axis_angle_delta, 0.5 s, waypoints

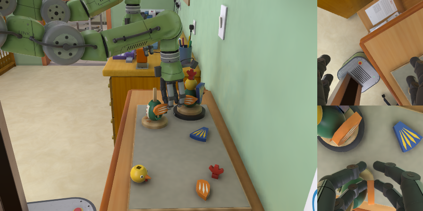R 536 -46 96, 9 1 -100, 13 -99 0, 10, tips 19 -13 146, 18 13 146, -18 12 148, -18 -11 147. L 441 294 194, 0 0 -100, 74 -67 0, 126, tips 18 74 147, 18 -74 147, -18 -74 147, -18 74 147. Base. Camera 341 -873 492, 16 89 -43, 99 -17 1

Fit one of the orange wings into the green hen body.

right position: 0.0 0.2 -0.3; gripper: 1.0; thumb: 0.0 0.0 0.0; index: 0.0 0.0 0.0; middle: 0.0 -0.9 -0.3; ring: 0.0 0.9 -0.3
left position: 0.0 0.0 0.0; rotation: 0.69 0.72 -0.05 0.1
base: 0.0 0.0 0.0
